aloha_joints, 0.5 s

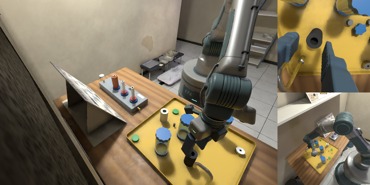R joints -27 35 95 -1 50 -48, 548 257 114, -1 -2 -100, -97 26 0, 47. Torso joints 142. Base. Camera 857 328 569, -47 -61 -64, -77 63 -4
[-0.467, 0.615, 1.660, -0.016, 0.876, -0.832, 0.52, 0.142, 0.000, 0.000, 0.000]

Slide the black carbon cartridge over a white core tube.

[-0.468, 0.634, 1.667, -0.009, 0.844, -0.835, 0.52, 0.142, 0.000, 0.000, 0.000]
